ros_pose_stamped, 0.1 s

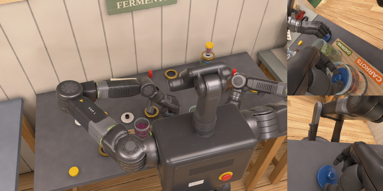R 245 -287 29, -1 0 -100, -79 61 0, 30, tips 15 14 124, 14 74 126, 6 44 69, -10 40 62, -22 40 56. L 291 4 125, 0 -1 -100, 26 97 -1, 7, tips 15 -29 124, 16 -57 124, 7 -45 62, -10 -43 55, -22 -42 51. Base. Camera -426 250 1134, 65 -12 -75, -23 -97 -5
right_pose: {position: {x: 0.2450, y: -0.2875, z: 0.0286}, orientation: {x: 0.439, y: -0.898, z: 0.000, w: 0.003}}
right_gripper: {position: 0.0299}
right_thumb: {thumb_x: 0.0145, thumb_y: 0.0142, thumb_z: 0.1240}
right_index: {index_x: 0.0145, index_y: 0.0743, index_z: 0.1264}
right_middle: {middle_x: 0.0064, middle_y: 0.0439, middle_z: 0.0690}
right_ring: {ring_x: -0.0097, ring_y: 0.0403, ring_z: 0.0622}
right_little: {little_x: -0.0216, little_y: 0.0399, little_z: 0.0563}
left_pose: {position: {x: 0.2911, y: 0.0036, z: 0.1248}, orientation: {x: -0.130, y: -0.992, z: 0.004, w: 0.000}}
left_gripper: {position: 0.0066}
left_thumb: {thumb_x: 0.0154, thumb_y: -0.0293, thumb_z: 0.1236}
left_index: {index_x: 0.0161, index_y: -0.0568, index_z: 0.1244}
left_middle: {middle_x: 0.0066, middle_y: -0.0451, middle_z: 0.0625}
left_ring: {ring_x: -0.0099, ring_y: -0.0433, ring_z: 0.0555}
left_little: {little_x: -0.0218, little_y: -0.0417, little_z: 0.0509}
base: {forward: 0.0000, left: 0.0000, turn_left: 0.000}

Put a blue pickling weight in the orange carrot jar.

right_pose: {position: {x: 0.2451, y: -0.2875, z: 0.0285}, orientation: {x: 0.439, y: -0.898, z: 0.000, w: 0.003}}
right_gripper: {position: 0.0250}
right_thumb: {thumb_x: 0.0146, thumb_y: 0.0188, thumb_z: 0.1241}
right_index: {index_x: 0.0148, index_y: 0.0723, index_z: 0.1259}
right_middle: {middle_x: 0.0064, middle_y: 0.0438, middle_z: 0.0706}
right_ring: {ring_x: -0.0097, ring_y: 0.0404, ring_z: 0.0650}
right_little: {little_x: -0.0211, little_y: 0.0399, little_z: 0.0583}
left_pose: {position: {x: 0.2907, y: 0.0035, z: 0.1236}, orientation: {x: -0.130, y: -0.992, z: 0.005, w: 0.001}}
left_gripper: {position: 0.0165}
left_thumb: {thumb_x: 0.0164, thumb_y: -0.0228, thumb_z: 0.1246}
left_index: {index_x: 0.0151, index_y: -0.0648, index_z: 0.1259}
left_middle: {middle_x: 0.0066, middle_y: -0.0451, middle_z: 0.0624}
left_ring: {ring_x: -0.0100, ring_y: -0.0436, ring_z: 0.0553}
left_little: {little_x: -0.0214, little_y: -0.0417, little_z: 0.0509}
base: {forward: 0.0000, left: 0.0001, turn_left: 0.000}
